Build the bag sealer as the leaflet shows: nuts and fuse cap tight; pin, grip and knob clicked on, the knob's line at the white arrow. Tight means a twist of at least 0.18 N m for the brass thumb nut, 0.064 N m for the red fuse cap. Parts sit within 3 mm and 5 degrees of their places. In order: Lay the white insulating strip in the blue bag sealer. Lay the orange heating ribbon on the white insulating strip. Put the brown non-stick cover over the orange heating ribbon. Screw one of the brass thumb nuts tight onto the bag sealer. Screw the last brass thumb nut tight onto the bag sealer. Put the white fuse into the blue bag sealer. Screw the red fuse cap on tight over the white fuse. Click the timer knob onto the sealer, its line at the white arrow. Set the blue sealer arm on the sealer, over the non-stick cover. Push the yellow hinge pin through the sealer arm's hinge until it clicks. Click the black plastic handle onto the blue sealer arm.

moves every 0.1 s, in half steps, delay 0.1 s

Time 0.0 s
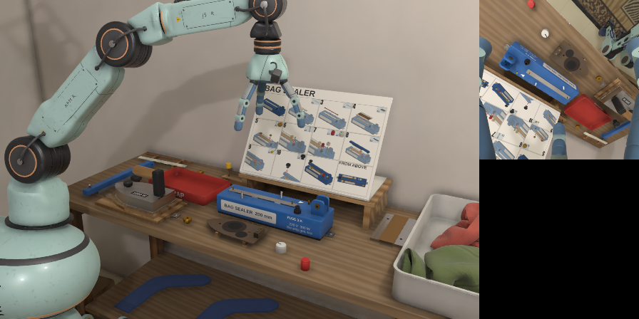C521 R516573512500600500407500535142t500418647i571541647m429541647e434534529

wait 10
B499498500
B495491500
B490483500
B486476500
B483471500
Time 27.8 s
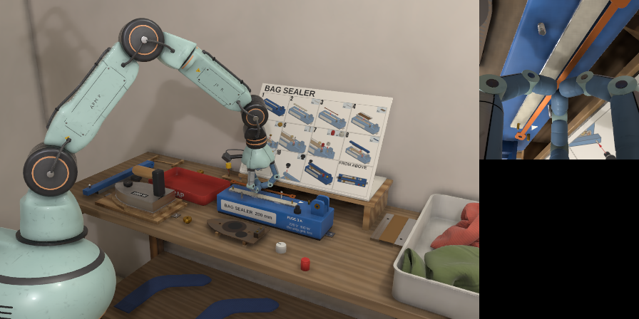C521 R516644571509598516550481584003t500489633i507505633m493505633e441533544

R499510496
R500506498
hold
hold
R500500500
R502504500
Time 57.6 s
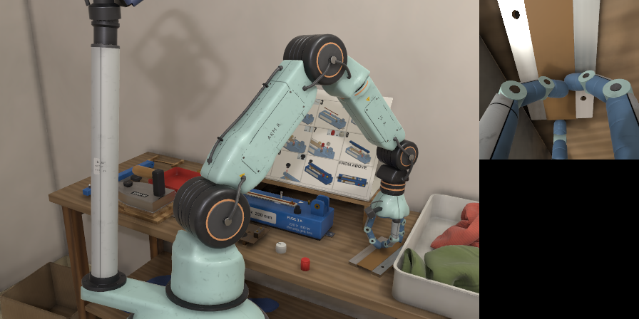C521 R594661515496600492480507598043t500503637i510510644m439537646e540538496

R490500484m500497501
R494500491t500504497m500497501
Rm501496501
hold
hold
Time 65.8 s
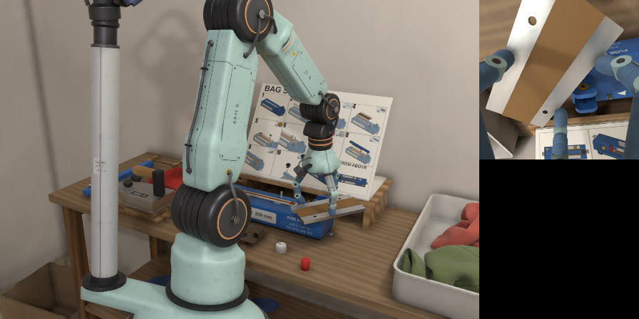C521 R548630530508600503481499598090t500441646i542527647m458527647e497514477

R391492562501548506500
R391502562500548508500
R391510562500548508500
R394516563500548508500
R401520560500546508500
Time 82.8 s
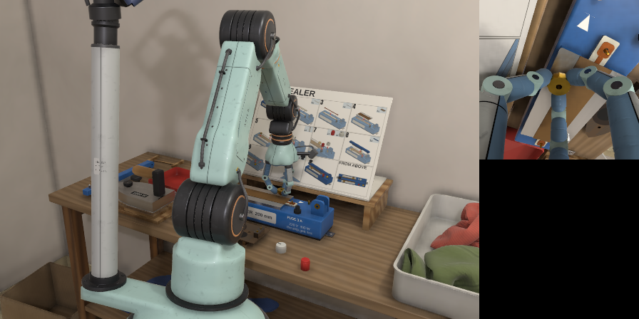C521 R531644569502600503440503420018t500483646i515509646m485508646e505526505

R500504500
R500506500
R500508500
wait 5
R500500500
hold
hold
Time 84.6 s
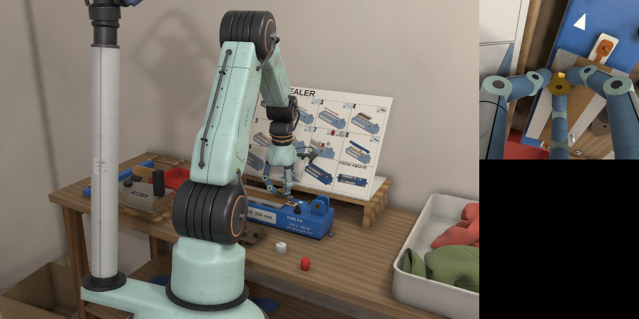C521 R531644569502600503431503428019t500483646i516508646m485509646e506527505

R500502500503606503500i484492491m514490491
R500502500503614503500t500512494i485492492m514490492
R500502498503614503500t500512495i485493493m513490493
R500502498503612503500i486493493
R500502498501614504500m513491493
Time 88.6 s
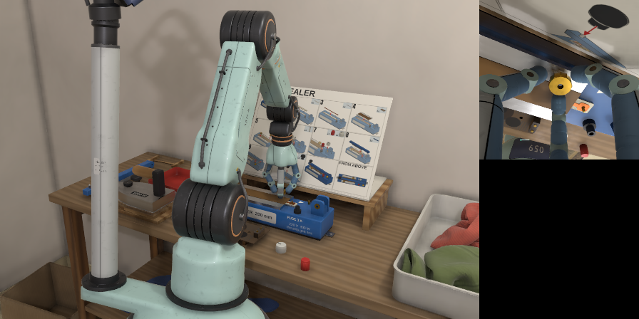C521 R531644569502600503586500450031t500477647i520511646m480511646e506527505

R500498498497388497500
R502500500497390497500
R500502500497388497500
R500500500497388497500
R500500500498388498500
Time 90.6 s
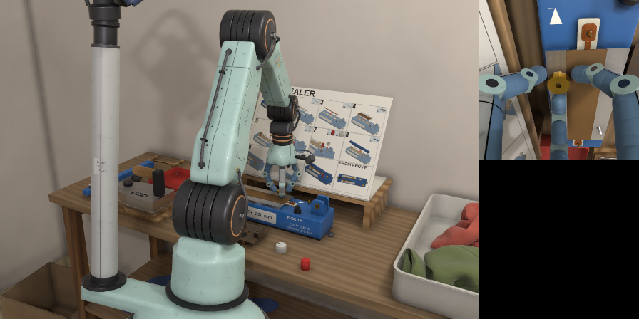C521 R532644569502600503416503446031t500476647i521512646m479512646e506526504

R500500500498430498500
R498500500498460500500
R500500500500488500500
R500500500
hold
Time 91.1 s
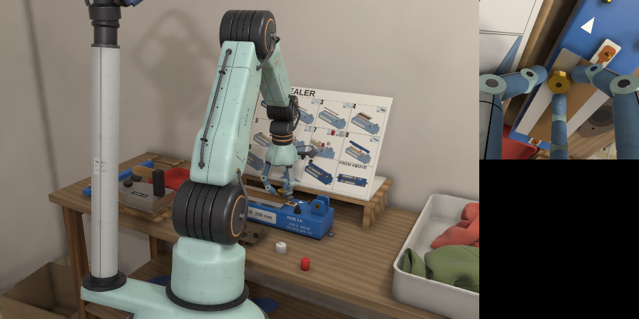C521 R531644569502600503446503416031t500476647i521512646m479512646e506526504

Rt500506500i496498500m504498500
R500500500500502500500
R500500500500504500500t500506500i496498500
R500500500500508500500t500501499i496498500m504498500
R500500500500512500500t500500499i496497500m504498500
R500500500500520500500t500503499i499499500m501500500
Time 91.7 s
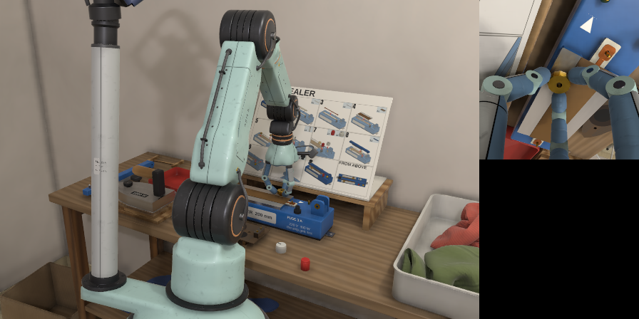C521 R531644569502600503443504418023t500481647i517510647m483510647e506526504

R500500500500536502500t500507498i494497497m505497497
R500500500502568502500t500511496i489495494m510494494
R500502498502596502500t500513494i485493492m512491492
R500500498501608504500m512491493
R500500500501612504500i487494493
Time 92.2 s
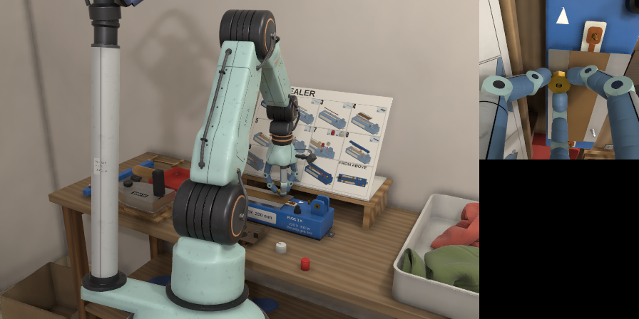C521 R532644569502600503411504455020t500482647i516508646m485510646e505526504

R500500500503612503500t500512495
R500500498503612503500t500511495
R500500498501612504500
R500500498501612504500
R500500498503612503500
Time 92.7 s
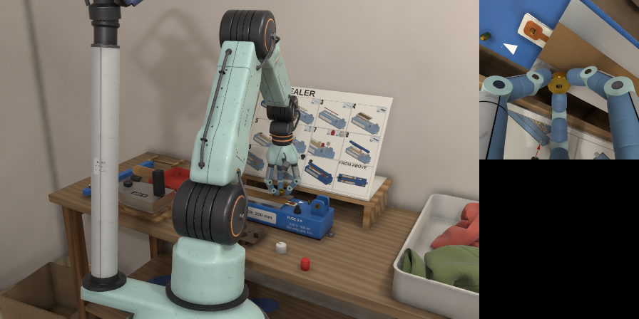C521 R532644568502600503417500556020t500483646i515509646m484510646e506526504

R500500498503612503500
R500500500501612504500
R500500500501610504500
R500500500503610503500
R500500500503612503500
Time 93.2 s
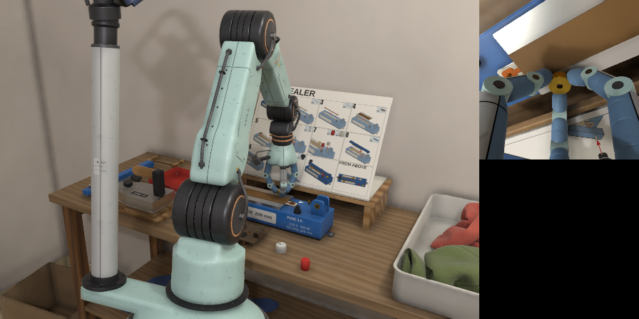C521 R531644568502600503508497600020t500483646i515510646m484510646e506526504

R500500500503612503500
R500500500503612503500
R500500498503612503500
R500500500501612504500t500510496m512490493
R500500500501612504500
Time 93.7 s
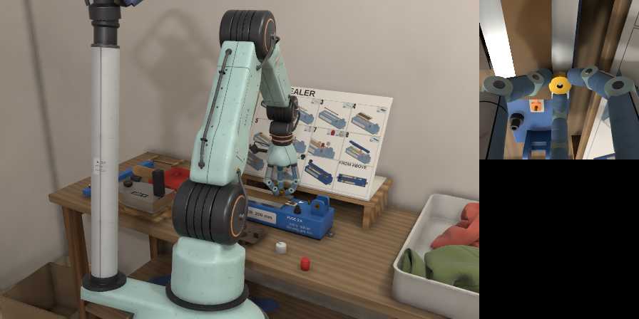C521 R531644569502600503591497542020t500483646i516510646m485510646e506526504

R500500500502612502500
R500500500502612502500
R500500500503610503500
R500500500503612503500
R500500498503610503500
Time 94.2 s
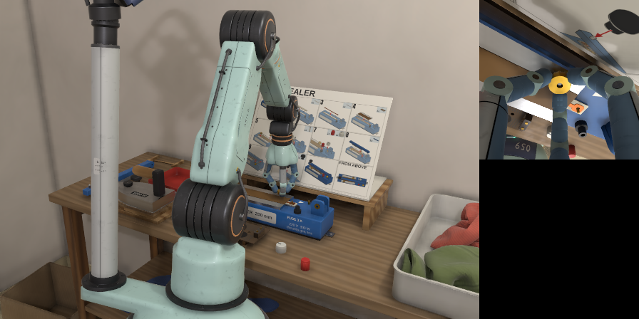C521 R531644569502600503581500442020t500483646i516509646m485510646e506526504

R500500500501610504500
R500500500501610504500
R500500500500588502500
R500500500500560500500
R500500500500532500500t500509496i488495494m509491495
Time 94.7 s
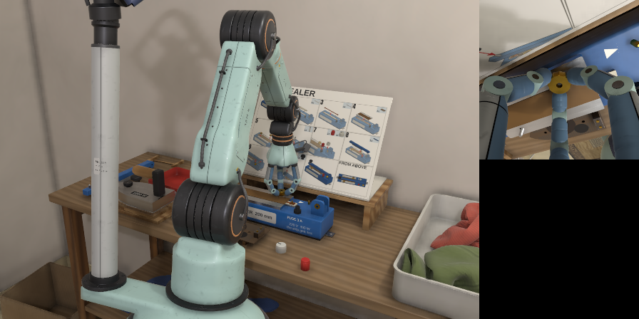C521 R531644569501600503497503400020t500482647i516509646m485509646e506526504

Rt500508497i490496496m507492496
hold
R500500498500500500500
Rt500506498i493497497m506495497
R500500500500498500500t500502499i498499499m502498499
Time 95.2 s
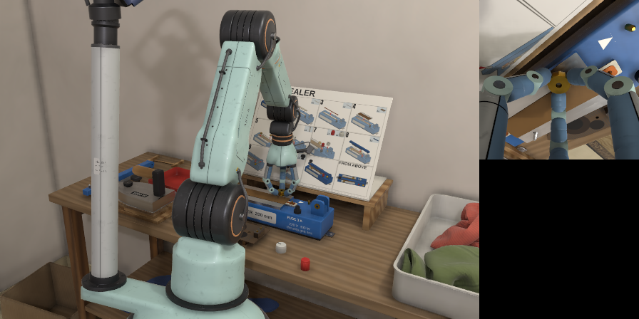C521 R532644569502600503483503402020t500482647i516509646m484508646e506526504

R500500500500494500500t500499500i501501500m499501500
R500500500500486500500t500497500i503502500m497502500
R498500500500472498500t500496500i504502500m496502500
R498500500500438498500m497502500
R500500500498406498500t500497499i502501500
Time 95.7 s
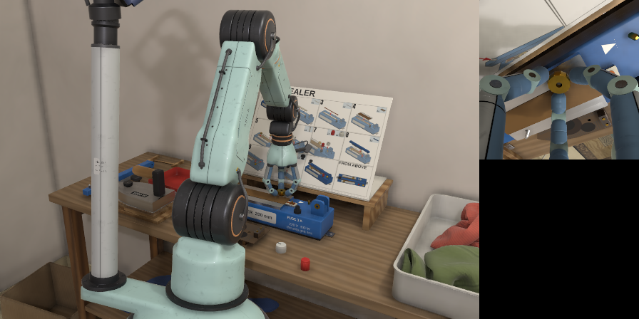C521 R531644569502600503501503400028t500478647i519511646m481510646e506526504

R500500500497392497500
R500500500499388496500
R500500498499388496500
R500500498497386497500
R500500500497388497500
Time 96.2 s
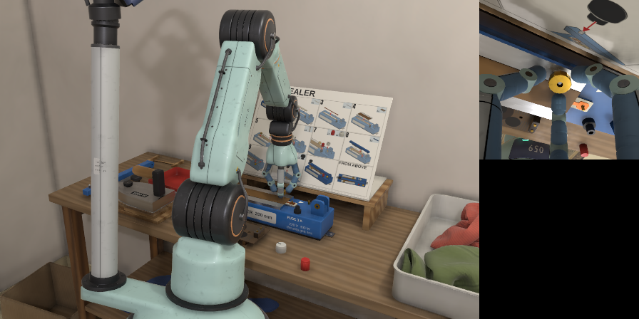C521 R531644568502600503586500449031t500476646i520512646m480511646e505526504

R500502500498390498500
R500500500498388498500
R502500500499388496500i501500500
R502500500499388496500
R500500500497386497500
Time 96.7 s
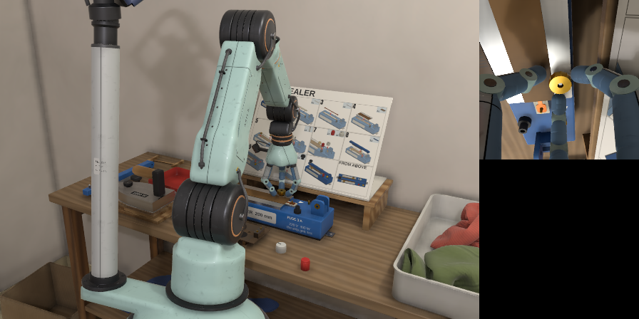C521 R531644568502600503587496550031t500476646i520512646m480511646e505526504

R500500500497388497500
R500500500498390498500
R500500500498390498500
R500500500499388496500
R500500500499388496500
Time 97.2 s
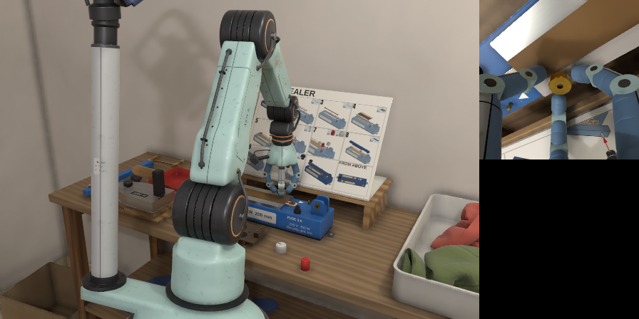C521 R531644568502600503499497600032t500476646i521512646m480511646e506526504

R500500500497388497500
R502500500497390497500
R500500502499388496500
R500500502499386496500
R500500500497388497500
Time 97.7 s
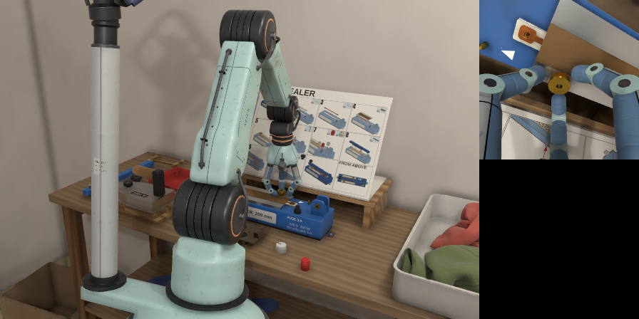C521 R532644569502600503412500548032t500476646i521512646m480511646e506526504

R500500500497388497500
R500500500499388496500
R500500500499388496500
R500500500497392497500
R500500500498406498500
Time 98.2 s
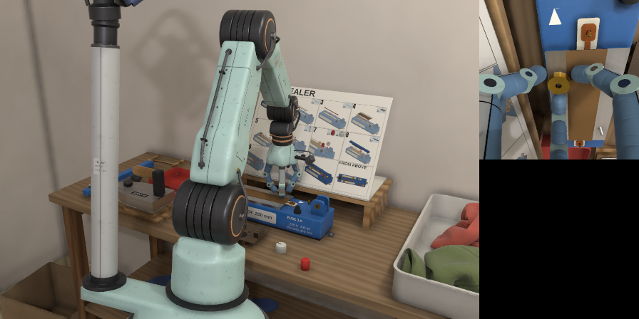C521 R532644568502600503415503447032t500476646i521512646m480511646e506526504

R500500500500428498500
R500500500500460498500
hold
hold
R500500500500502500500t500504500i496498500m504498500
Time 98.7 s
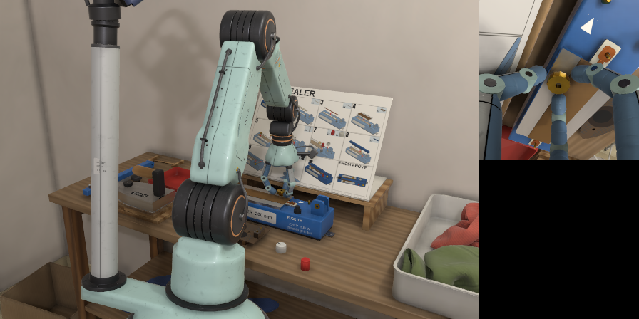C521 R532644569502600503446504416032t500476646i521512646m480511646e506526504

R500500500500504500500
R500500500500508500500t500504500
R500500500500512500500t500504500i496498500m504498500
R500500500500522502500t500504500i496498500m500501500
R500500500500536502500t500499500i496498500m499500500
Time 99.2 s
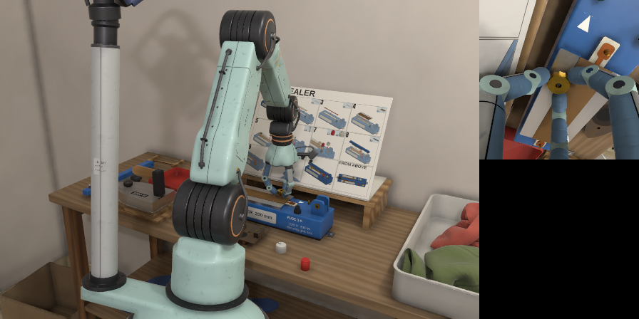C521 R531644569502600503439504421023t500480647i517510647m483510647e506526504

R500500500502568502500t500503499i496498498m504497498
R500500500502596502500t500506497i492496496m509493496
R500500500501608504500t500509496i490496494m512492494
R500500500501612504500t500509496i488496494m512492494
R500500500503612503500t500510496i487496494m513492494
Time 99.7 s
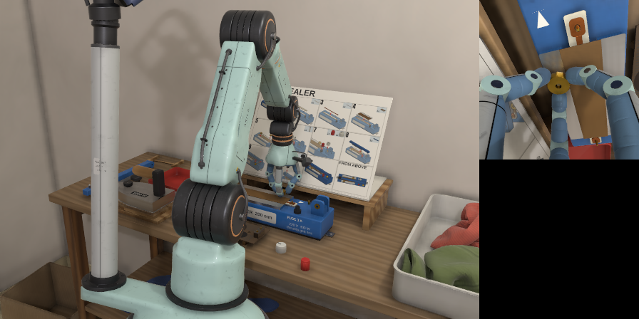C521 R532644569502600503401502486021t500481646i516508646m484510646e506526504

R500500500503612503500i487495494m513491493
R500500500501612504500
R500500500501610504500
R500500500503612503500m514491492
R500500500503612503500
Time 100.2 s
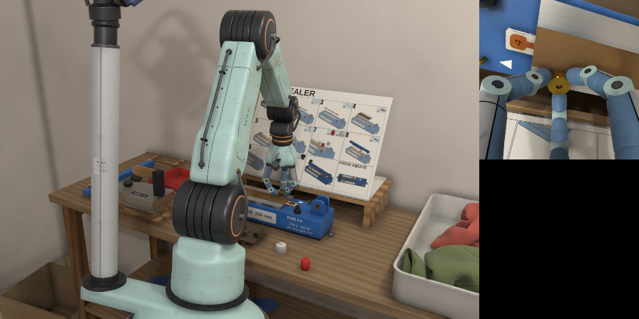C521 R531644568502600503439499579020t500482646i515508646m484510646e506526504

R500500500501612504500
R500500500501612504500
R500500498501610504500
R500500498503612503500i486495493m513490493
R500500500503612503500
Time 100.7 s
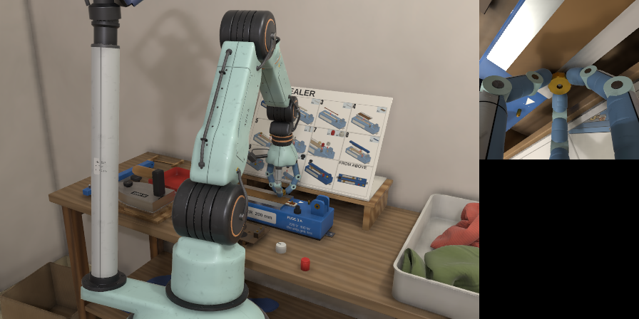C521 R531644569502600503538497592020t500483646i516509646m484510646e506526504

R500500498501612504500
R500500498501610504500
R500500498502612502500
R500500498502612502500
R500500498503610503500
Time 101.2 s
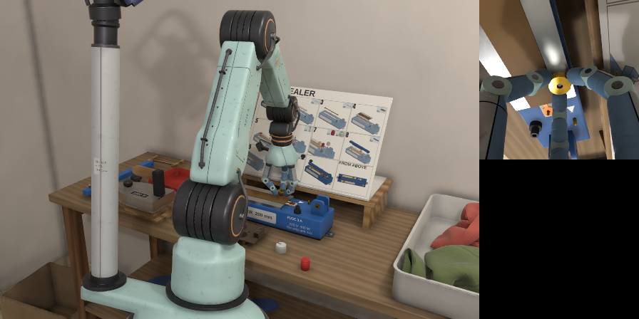C521 R531644569502600503599497512020t500483646i516509646m484510646e506526504

R500500498501612504500
R500500498501612504500
R500500498503612503500
R500500498503612503500
R500500498501612504500
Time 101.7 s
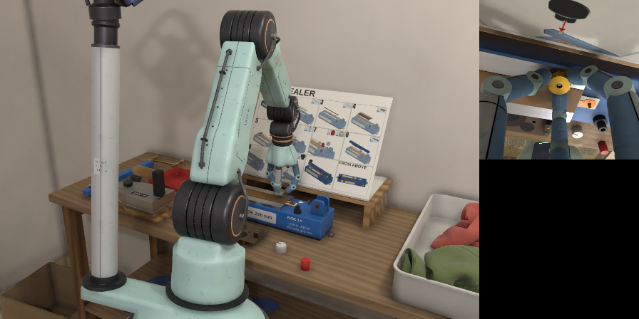C521 R532644569502600503560502420020t500482646i516509646m485509646e506527505

R500500500500608502500
R500500500500586502500i485496493
R498500498502560502500
R498500498502534500500
hold
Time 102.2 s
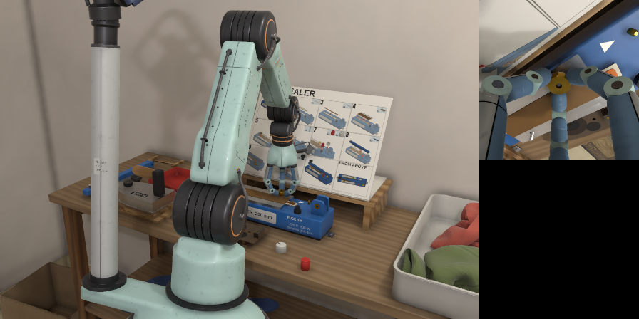C521 R532644569502600503485504401020t500482646i515509646m484509646e506527505

hold
R500500500
Rt500507497i489497495m510494495
R498500500500496500500t500502499i496499499m504498499
R498500500500494500500t500499500i501500500m499500500
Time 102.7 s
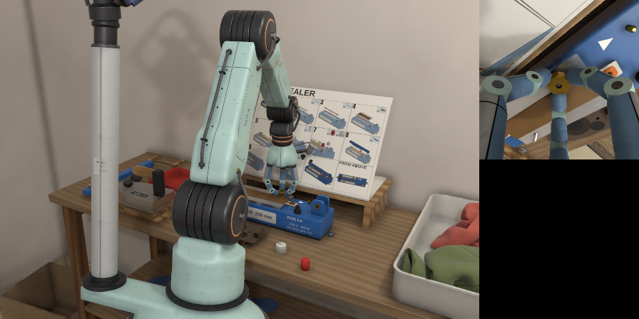C521 R532644569502600503483504401020t500482646i515509646m484509646e506526504

R498500500500486500500t500497500i503501500m497501500
R500500500498472500500t500496500i503502500m496502500
R500500500498440498500m497502500
R500500500499408496500i502501500
R500500498499394496500t500499500
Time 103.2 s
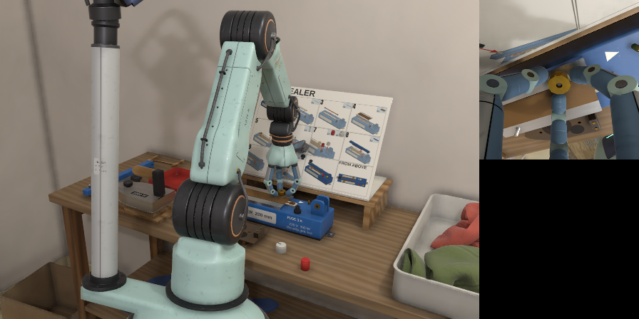C521 R531644569502600503518502402029t500477646i519511647m480511646e506527505

R500500498499392496500i501501500
R500500500498392498500
R500500500498392498500
R500500500499390496500
R500500500499392496500m499501500
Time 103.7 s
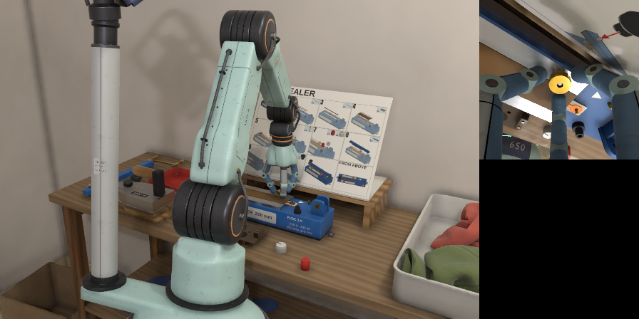C521 R531644568502600503594500465030t500477646i520512647m480511647e506526504

R500500500497392497500i501500500
R500502500497392497500
R500502500497392497500
R500500500498392498500
R502500500498392498500t500499500
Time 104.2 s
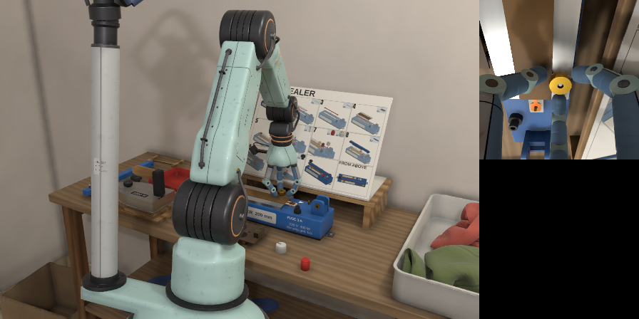C521 R531644568502600503579496561031t500477646i521512647m479512647e505526504

R502500500499390496500
R500500500499392496500
R500500500497392497500
R500500500497392497500
R500500500497392497500
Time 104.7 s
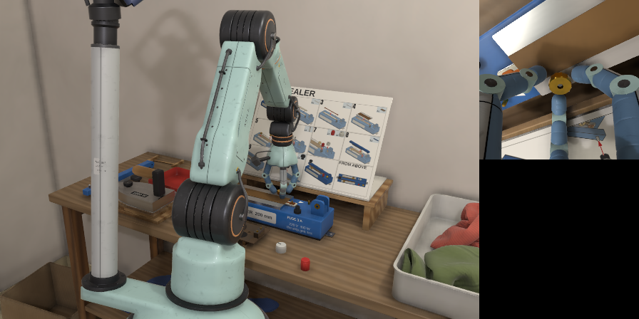C521 R532644568502600503488497599032t500476646i521512647m479512647e506526504

R500500500499392496500
R500502502500392498500
R500502502497392497500
R500500500497394497500
R500500500498410498500
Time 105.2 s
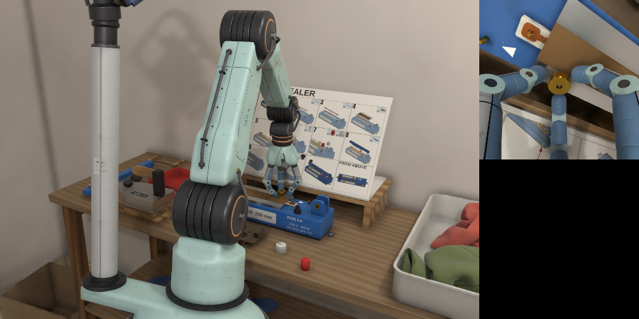C521 R532644568502600503409500541032t500476646i520512646m479512646e506526504

R500500500500430498500
R500500500500460498500
hold
hold
R500500500500502500500t500504500i496497500m504498500
